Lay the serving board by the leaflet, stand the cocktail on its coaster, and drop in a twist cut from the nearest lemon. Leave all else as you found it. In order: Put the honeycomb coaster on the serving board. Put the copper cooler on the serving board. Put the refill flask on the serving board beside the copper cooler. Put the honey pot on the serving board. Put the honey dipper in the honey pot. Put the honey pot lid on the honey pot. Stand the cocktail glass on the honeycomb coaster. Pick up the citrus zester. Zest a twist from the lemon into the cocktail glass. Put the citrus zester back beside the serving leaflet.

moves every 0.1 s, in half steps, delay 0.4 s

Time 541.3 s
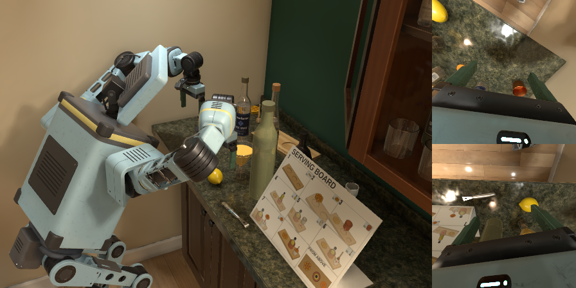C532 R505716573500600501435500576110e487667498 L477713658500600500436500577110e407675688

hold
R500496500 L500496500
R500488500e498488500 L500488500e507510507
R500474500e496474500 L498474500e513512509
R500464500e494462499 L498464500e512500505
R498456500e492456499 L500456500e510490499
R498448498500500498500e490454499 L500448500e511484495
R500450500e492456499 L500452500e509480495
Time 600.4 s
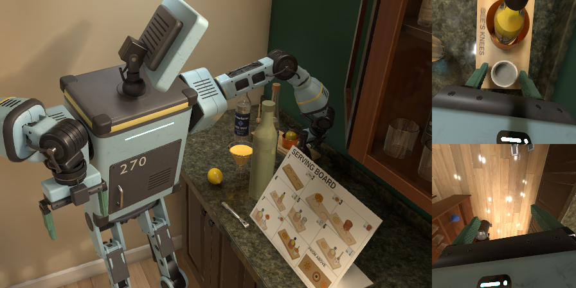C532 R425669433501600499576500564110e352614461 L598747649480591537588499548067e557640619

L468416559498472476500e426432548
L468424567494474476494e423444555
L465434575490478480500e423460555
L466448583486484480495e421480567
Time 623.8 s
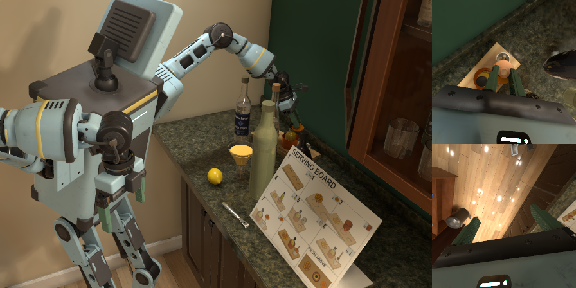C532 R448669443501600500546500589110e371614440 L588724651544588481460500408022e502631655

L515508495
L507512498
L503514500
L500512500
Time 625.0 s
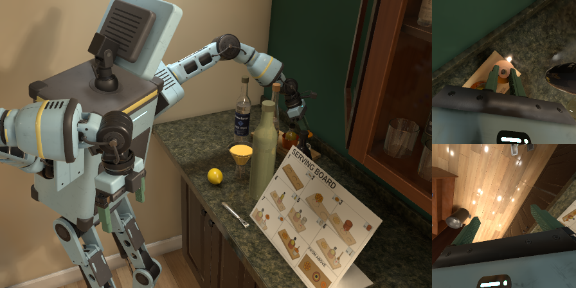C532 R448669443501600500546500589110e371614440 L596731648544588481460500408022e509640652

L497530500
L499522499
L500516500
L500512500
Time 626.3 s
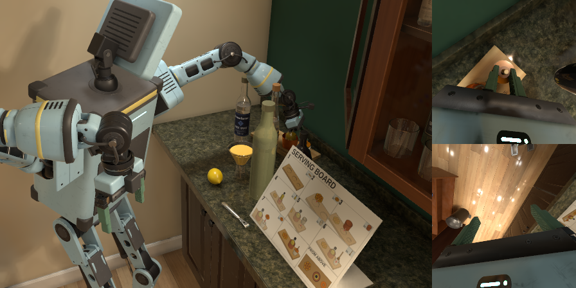C532 R448669443501600500546500589110e371614440 L596742648544588481461500408022e511648653

L500504500
L500506500
L500510500
L500512500
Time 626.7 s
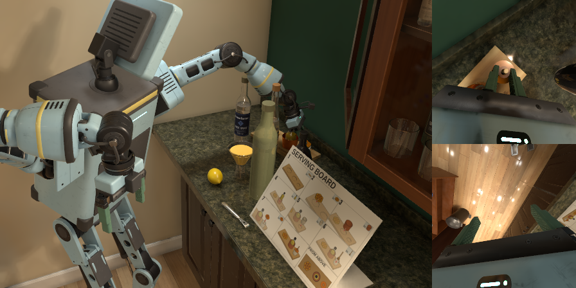C532 R448669443501600500546500589110e371614440 L596742648544588481461500408022e511648653

L500512500
hold
hold
L499504501
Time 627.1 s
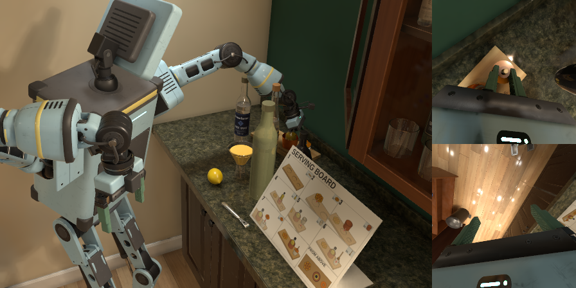C532 R448669443501600500546500589110e371613440 L596743648544588481461500408022e511648653

L500500500
hold
L501500499
L501502499
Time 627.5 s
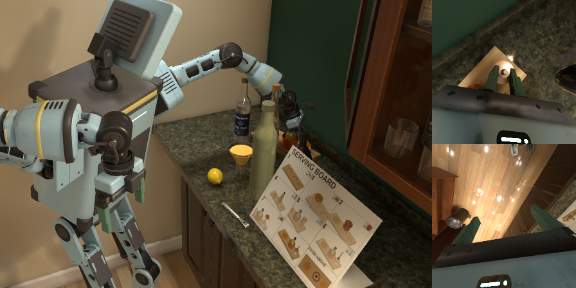C532 R448669443501600500546500589110e371614440 L596743648544588481461500408022e511648653

L501504499
L500506500
L500508500
hold
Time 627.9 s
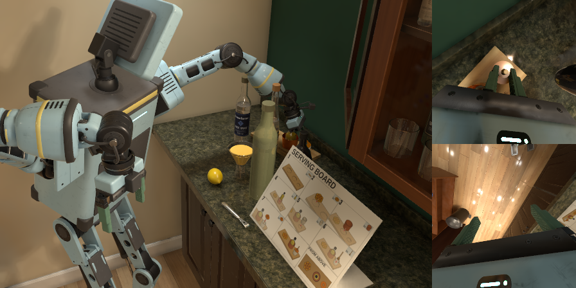C532 R448669443501600500546500589110e371614440 L597743648544588481461500408022e511648652

hold
L499504501498500496500
L499502501500500492500
L497504500499500489500
L497506500498500490500
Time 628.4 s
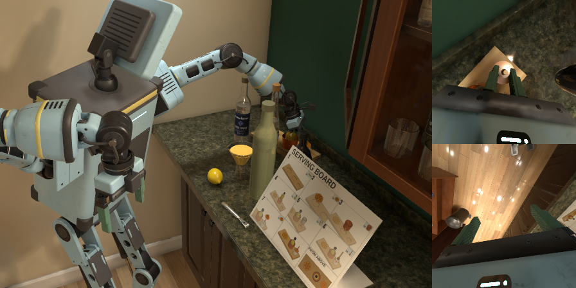C532 R448669443501600500546500589110e371614440 L597743648544588481461500408022e511649652

L499508501
hold
hold
L499502501501498499518
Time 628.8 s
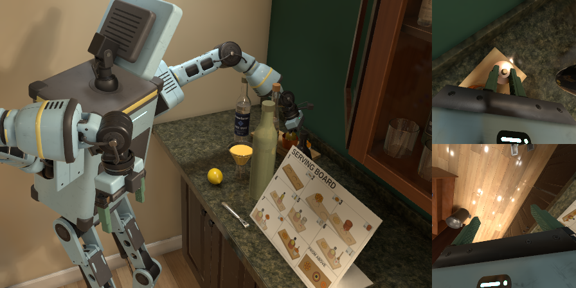C532 R448669443501600500546500589110e371614440 L596743648549585481461502408022e509648656

hold
L500500500500500500500
hold
L500498500
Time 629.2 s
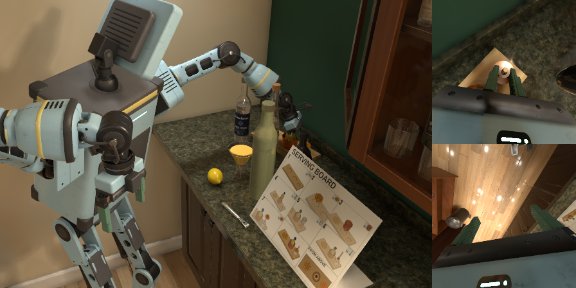C532 R448669443501600500546500589110e370614440 L596744648551584480461502408023e509649657

L496480502
L492458503
L489440503
L492430503500500497500
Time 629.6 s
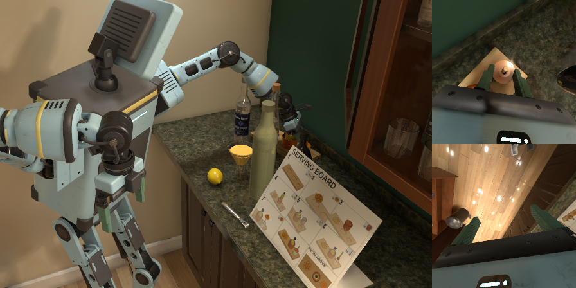C532 R448669443501600500546500589110e371614440 L596744648551584481461503408040e509649657

L504416504498498490500
L516406509496494483500e470450503
L520396510496492478500e468452506
L520388513494490473503
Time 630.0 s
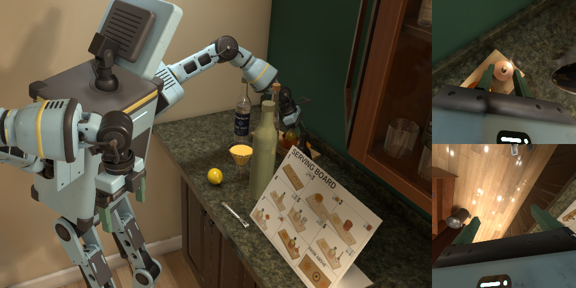C532 R448669443501600500546500589110e370614440 L595734649551584481461503408040e505639657

L516384512494490471500
L512386514493490469503
L508388512493488466500
L502392510494488465500
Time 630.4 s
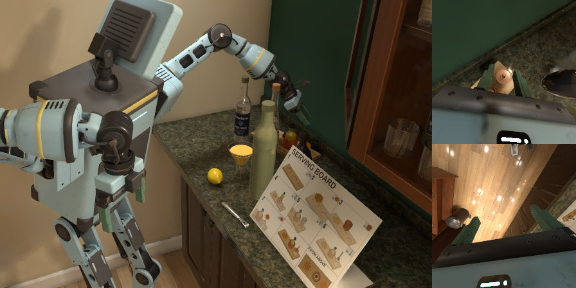C532 R448669443501600500546500589110e370613440 L598713650564575481466505406040e497629660

L497394506494488465500
L492400503494488465505
L487408496495488466500
L481412491495488466500
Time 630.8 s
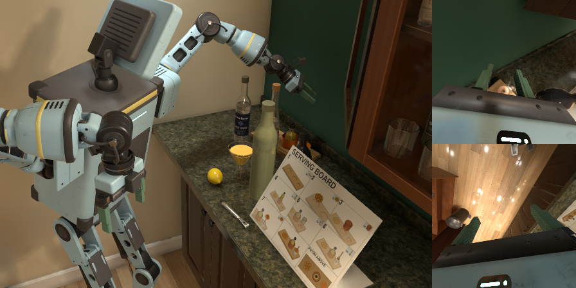C532 R448669443501600500546500589110e371613440 L600688653581556484476507403046e485622665

L477416487497488465500
L471422482497488465505
L465428476498490463500
L459436474500492465500e473516524
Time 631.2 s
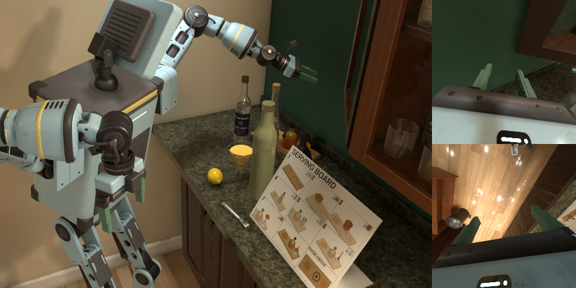C532 R448669443501600500546500589110e371613440 L598667653594533491487509401051e475619670

L453444471501492463500e477520525
L447450469501494463504
L442458466502496462500
L436468464504498463503
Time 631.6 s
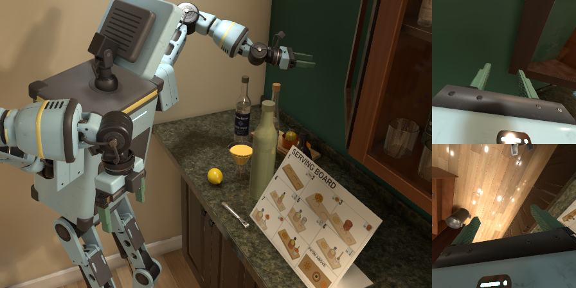C532 R448669443501600500546500589110e371614440 L592650649600507498498509400056e468620674

L432480462507502463500
L427494464508508464500
L426514466508514467500
L426530468510520471505
